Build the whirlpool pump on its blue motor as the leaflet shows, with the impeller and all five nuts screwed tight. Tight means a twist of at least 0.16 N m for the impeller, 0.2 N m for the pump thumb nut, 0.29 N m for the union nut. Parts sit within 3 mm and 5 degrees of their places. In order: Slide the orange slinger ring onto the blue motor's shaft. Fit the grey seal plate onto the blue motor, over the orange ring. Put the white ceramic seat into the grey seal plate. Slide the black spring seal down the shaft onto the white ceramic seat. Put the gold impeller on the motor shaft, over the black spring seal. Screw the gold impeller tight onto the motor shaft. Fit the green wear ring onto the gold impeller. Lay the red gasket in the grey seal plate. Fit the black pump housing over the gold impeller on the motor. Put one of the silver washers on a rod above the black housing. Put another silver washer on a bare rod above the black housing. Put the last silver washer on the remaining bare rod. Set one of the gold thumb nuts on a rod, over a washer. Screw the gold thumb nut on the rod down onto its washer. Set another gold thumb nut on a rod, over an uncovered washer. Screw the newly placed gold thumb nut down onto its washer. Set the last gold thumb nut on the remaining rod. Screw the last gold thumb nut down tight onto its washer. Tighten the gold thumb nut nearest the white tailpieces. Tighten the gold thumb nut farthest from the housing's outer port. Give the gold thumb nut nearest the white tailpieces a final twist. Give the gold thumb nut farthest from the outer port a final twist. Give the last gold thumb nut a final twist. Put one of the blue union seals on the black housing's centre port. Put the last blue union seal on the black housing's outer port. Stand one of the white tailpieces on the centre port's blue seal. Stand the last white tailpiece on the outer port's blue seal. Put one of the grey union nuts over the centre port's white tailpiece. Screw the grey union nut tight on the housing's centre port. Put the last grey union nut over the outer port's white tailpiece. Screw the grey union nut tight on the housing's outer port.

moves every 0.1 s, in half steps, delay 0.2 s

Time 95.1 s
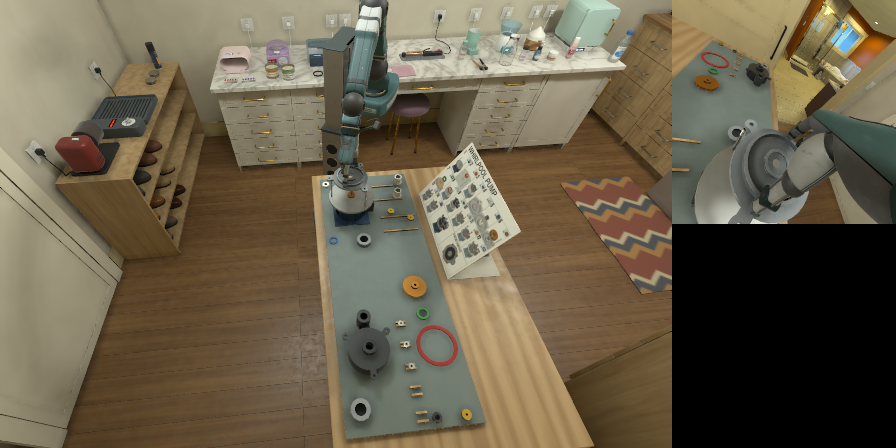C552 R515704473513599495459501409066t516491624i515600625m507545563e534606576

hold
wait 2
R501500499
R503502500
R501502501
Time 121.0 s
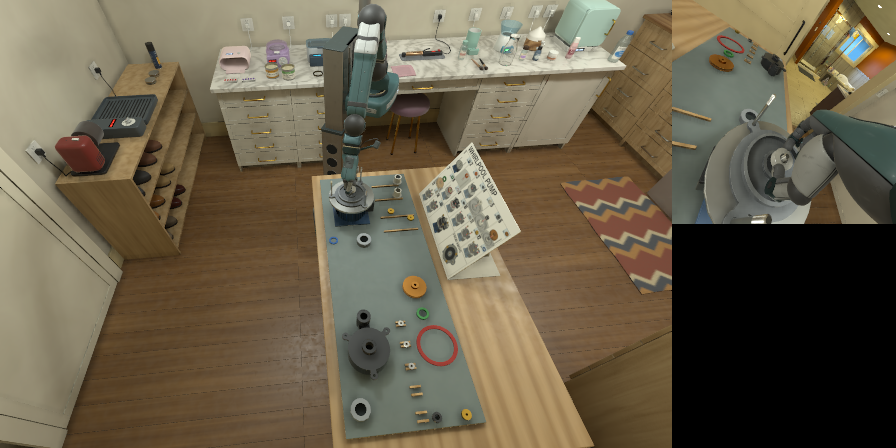C552 R516724474508600497466500406015t518526607i517566608m506545563e533613567

R500512500i501492497
R500512500i501493498
R501510501t499504498i501494498
R501508501
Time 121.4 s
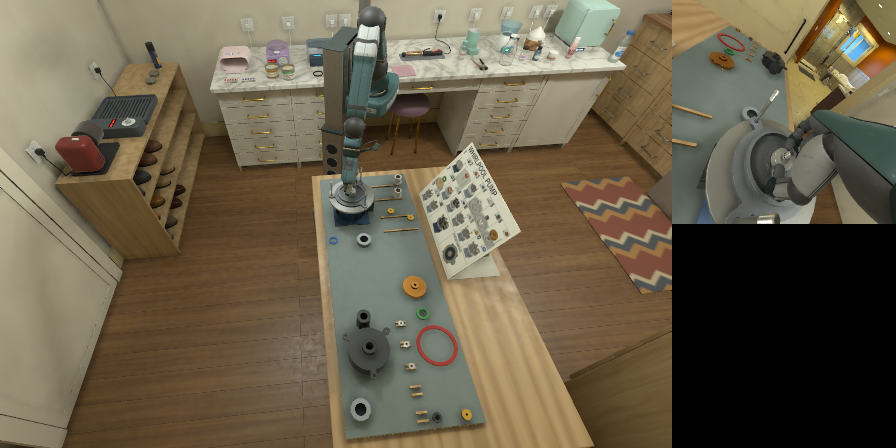C552 R516727474508600497466500406015t518526607i517566608m506545563e532614566

Rt500504498i501494497
Rt500505498i501493497
Rt501506497i502492496
Rt501507497i502491496
Rt501504499i501495498
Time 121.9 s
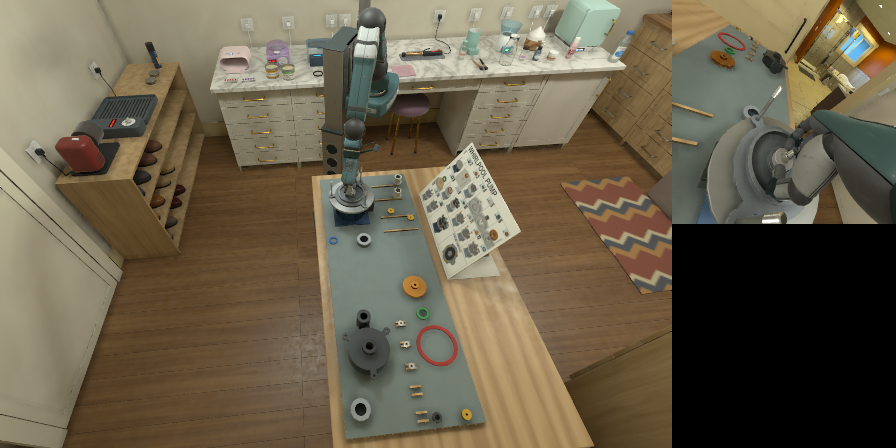C552 R516728474508600497466500406014t517526607i517566608m506545563e532615565

Rt499500500i499500500
Rt499498500i499502500
Rt499495501i499504500
Rt499493500i499506499m500499503
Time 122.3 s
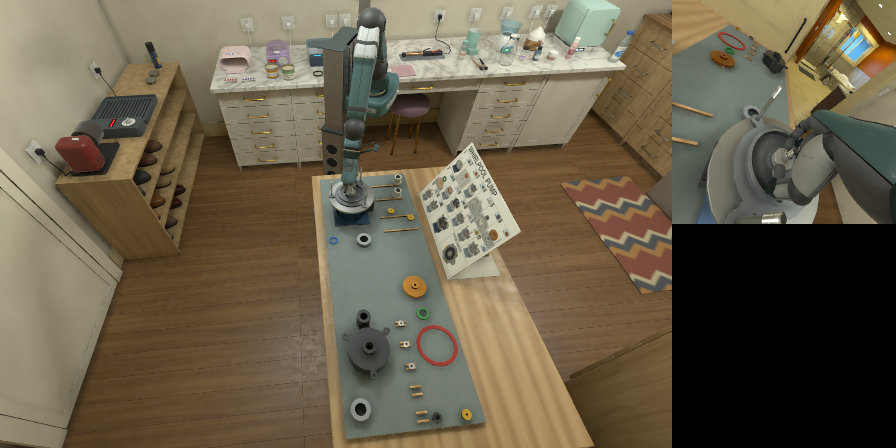C552 R516728474508600497466500406015t517526607i518567608m506545563e532615565

Rt500496500i499506500m500499506
Ri500503500m500497505
Rm500500507
Ri500499500m500501506
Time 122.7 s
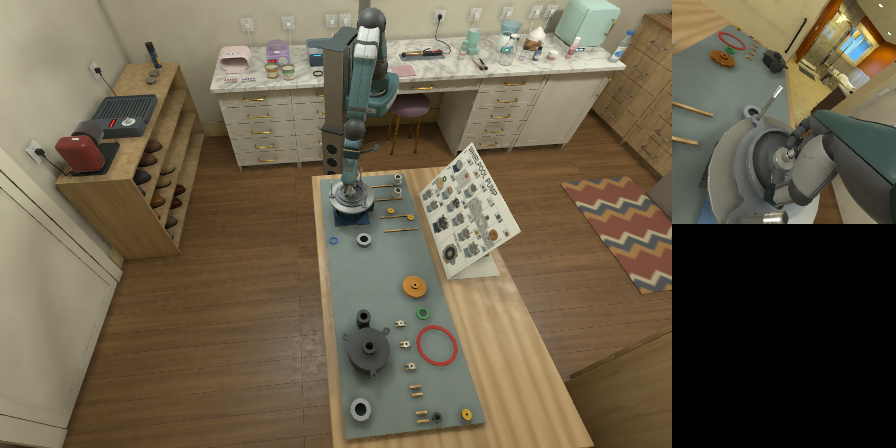C552 R516729474508600497466500406023t516520607i516573608m506544565e532615565

Rm500502507
Rm500501506
Rm500501505
hold
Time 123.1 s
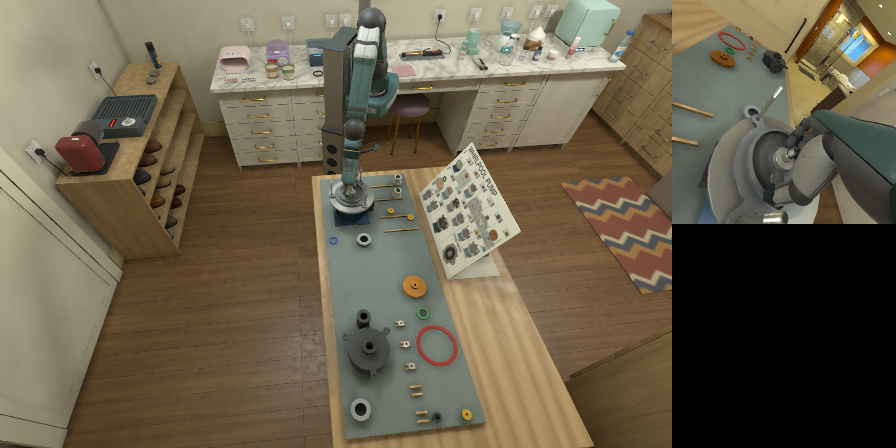C552 R516729474508600497466500406023t516520607i516573608m506544573e532615565

R500488500
R500466500m499500501
R500438500m500499497
R499416501
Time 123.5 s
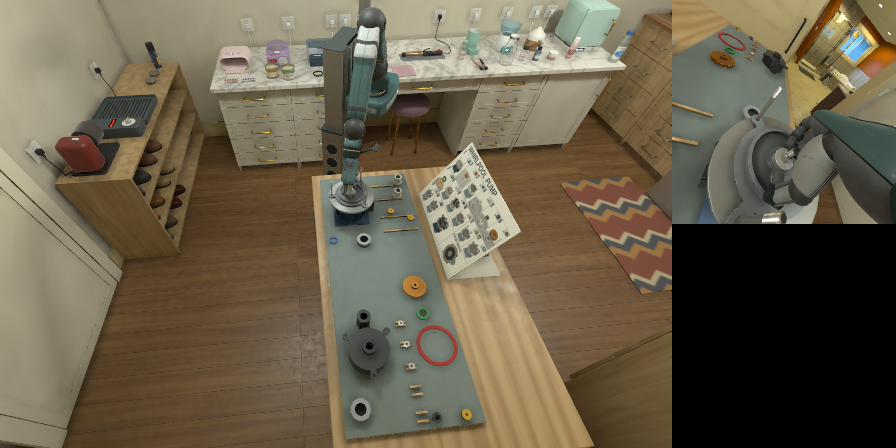C552 R516728474508600497466500406024t516520607i516573608m506545578e532614566

R500404503
R502402509m500500498
R506406524501498501500m500500499
R509410540503494503500
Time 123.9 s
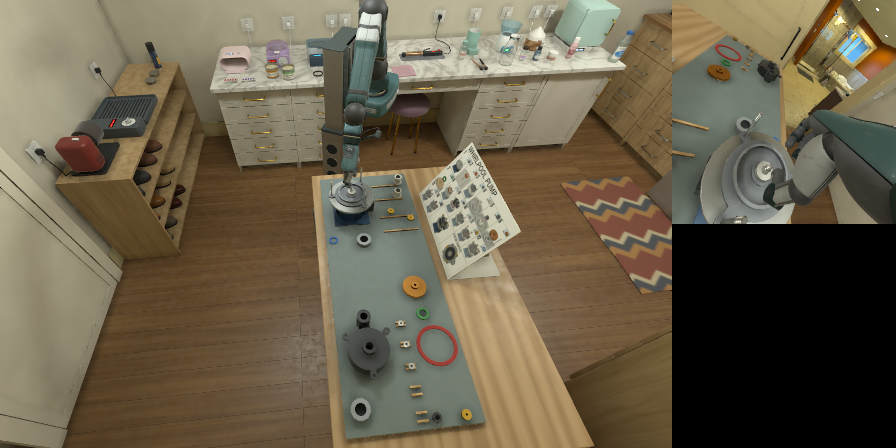C552 R516713474508600497466500406023t516520607i516573608m506544576e534608574

R512418556502492506500
R514428567502492506500
R517438573502492506500
R517442573502490506500
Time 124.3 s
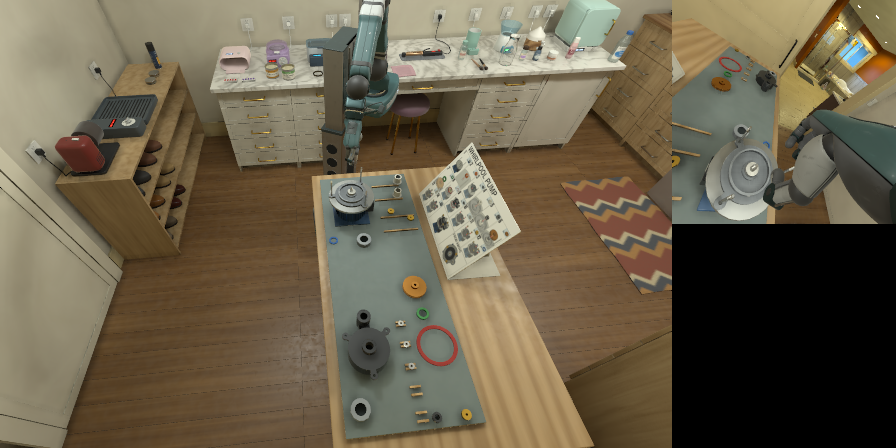C552 R518691482506600498470500405023t516520607i516573608m506544574e538600589

R515452565504492504500
R511466552504494504500
R507480532
hold
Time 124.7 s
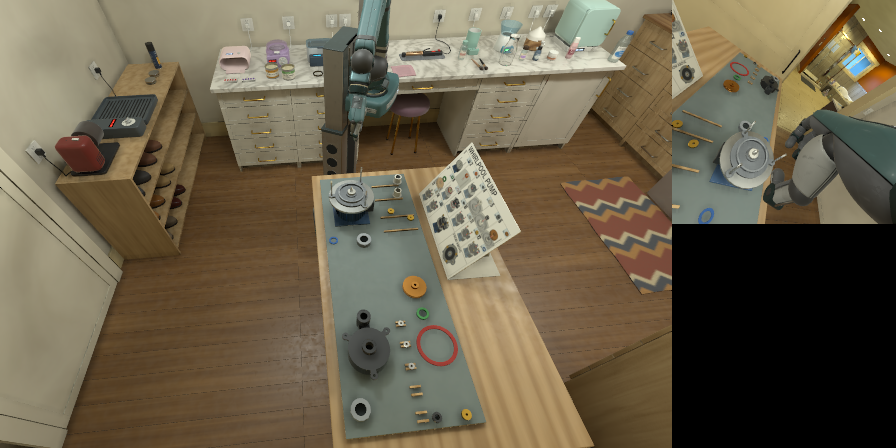C552 R521678498501600499475499403023t516520607i516573608m506544574e542595607

hold
hold
hold
B500500504
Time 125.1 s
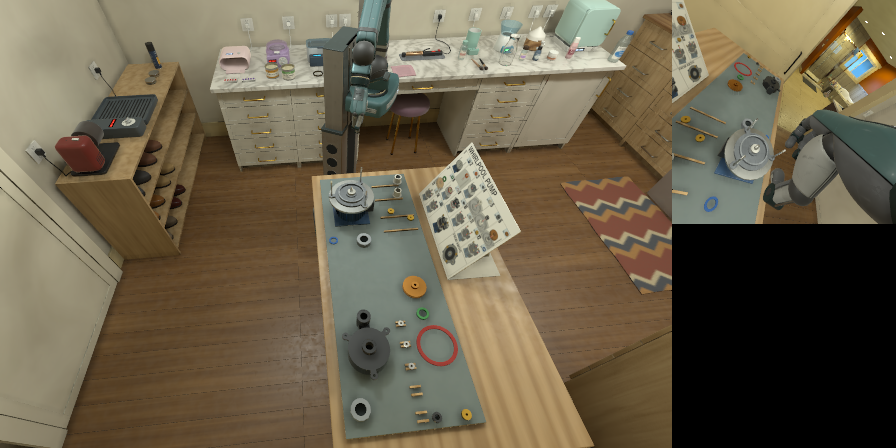C552 R522676502500600500477500403023t516520607i516573608m506544574e543594612

B500500514
B500500529
R503500500500498500500 B500500544
B500500556
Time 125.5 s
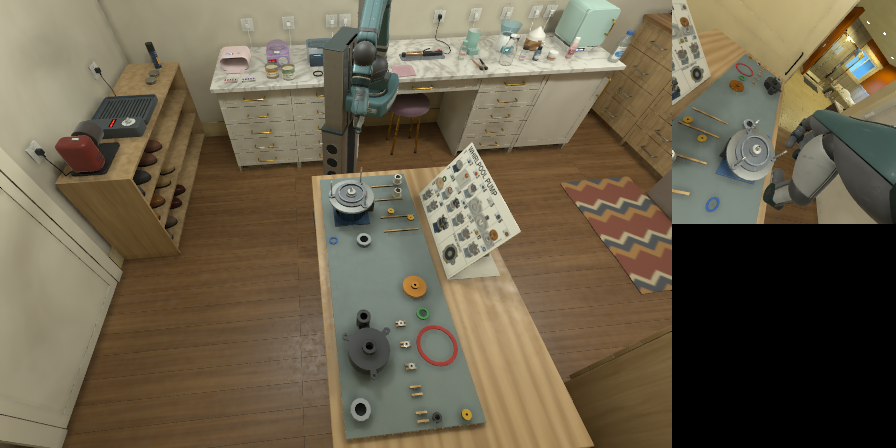C552 R523676502500600500478500402023t516520607i516573608m506544574e543594612

B500500565
B500500570
B500500572
B500500570
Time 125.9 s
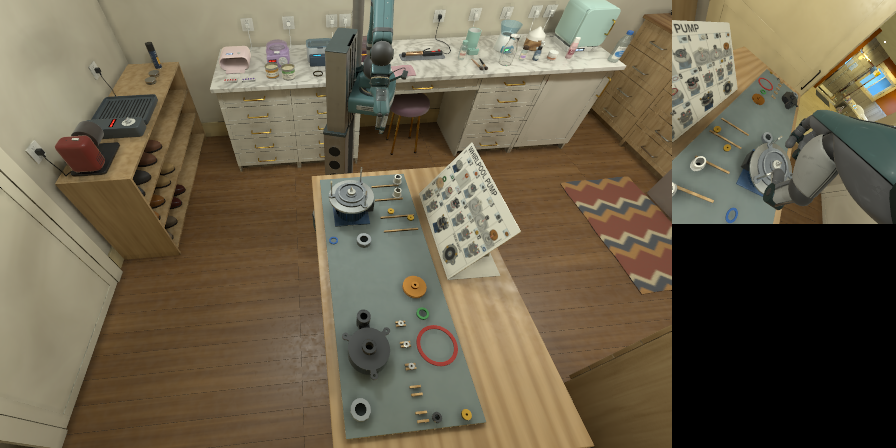C552 R544676502500600500495500400023t516520607i516573608m506544574e545594614

B500500563
B500500554
B500500543
R500500500500500500500 B500500529
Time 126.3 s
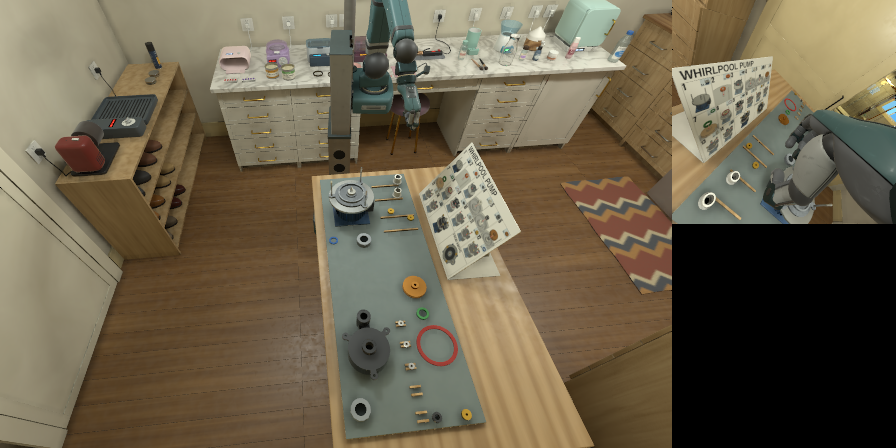C552 R567676507500600500514500401023t516520607i516573608m506544574e547594617

B500500513
R499500499 B495500502
B484500499
B471500499
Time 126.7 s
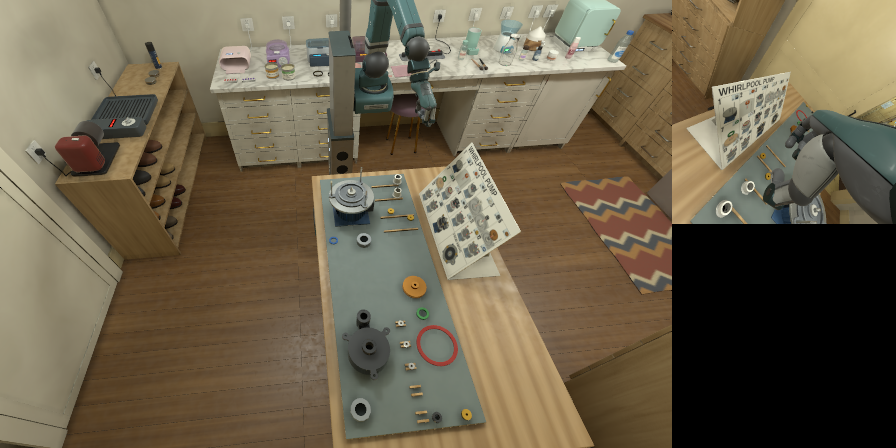C552 R580676512500600500525500403023t516520607i516573608m506544574e548594619

B459500499
B449500499
B442500499
B439500500
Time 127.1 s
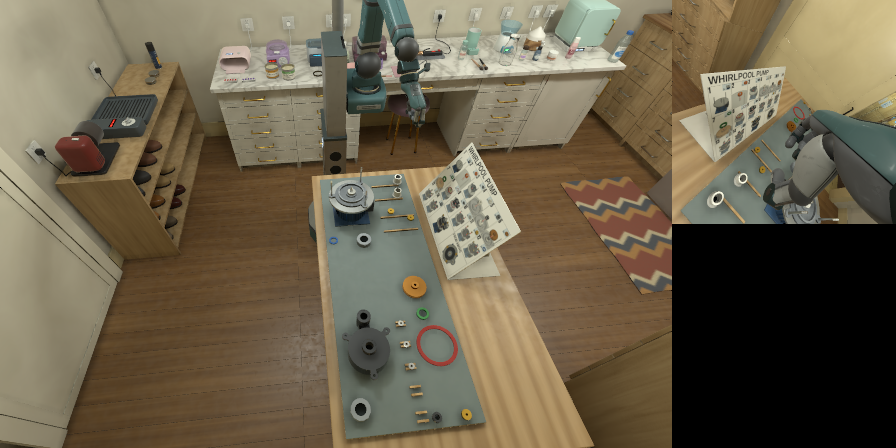C552 R568676510500600500525500403023t516520607i516573608m506544574e537594618

B438500500
B440500500
B446500499
B454500499
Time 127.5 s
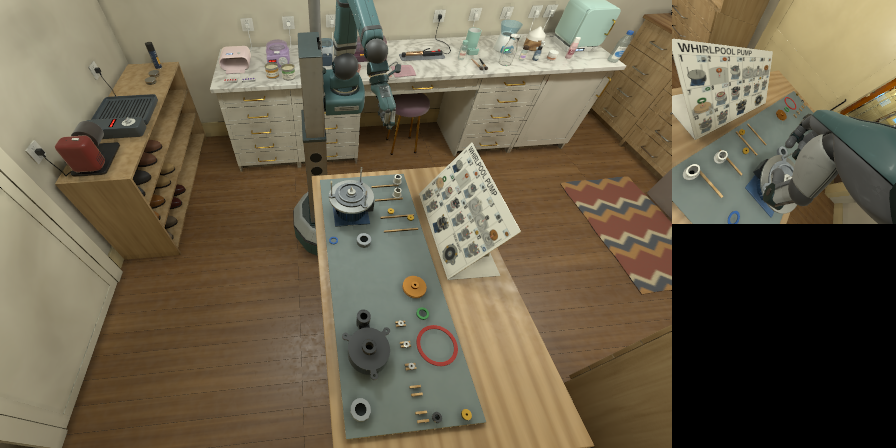C552 R545676508500600500525500403023t516520607i516573608m506544574e510594615

B464500500
R504500502 B476500500
B490500500
B497500503
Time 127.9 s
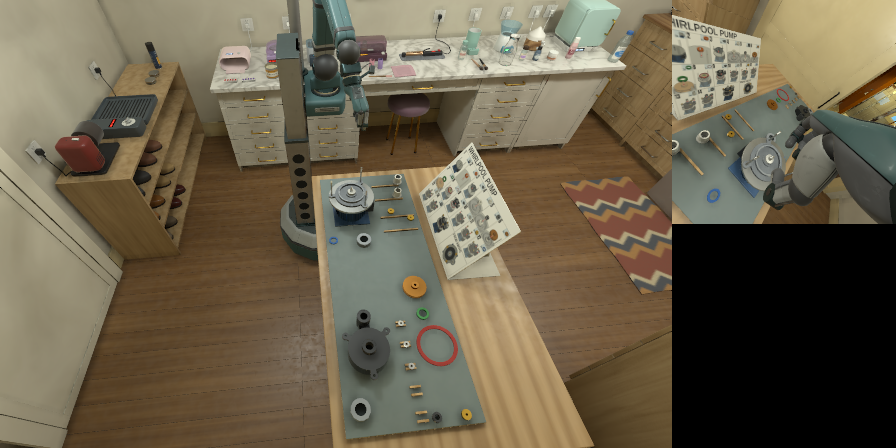C552 R521676506500600500525500403023t516520607i516573608m506544574e490594614

B496500509
B491500515
B487500521
B483500528
